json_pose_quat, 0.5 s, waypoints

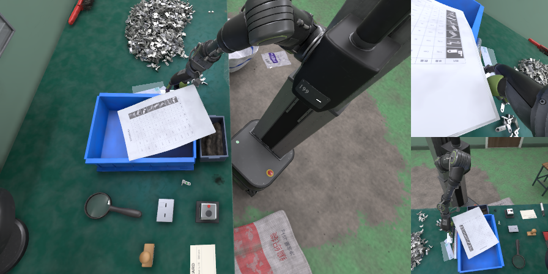R 348 -379 787, 9 25 -96, 47 -86 -18, 0, tips 33 71 87, 31 104 107, 6 47 62, -12 44 58, -26 42 54. Camera 661 17 1501, -33 -24 -91, -72 69 8
{"arm": {"position": [0.348, -0.379, 0.787], "rotation": [0.113, -0.962, -0.238, -0.075], "gripper": 0.000, "thumb": [0.033, 0.071, 0.087], "index": [0.031, 0.104, 0.107], "middle": [0.006, 0.047, 0.062], "ring": [-0.012, 0.044, 0.058], "little": [-0.026, 0.042, 0.054]}}

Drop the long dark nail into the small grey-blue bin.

{"arm": {"position": [0.352, -0.375, 0.779], "rotation": [0.122, -0.964, -0.224, -0.076], "index": [0.030, 0.103, 0.107]}}
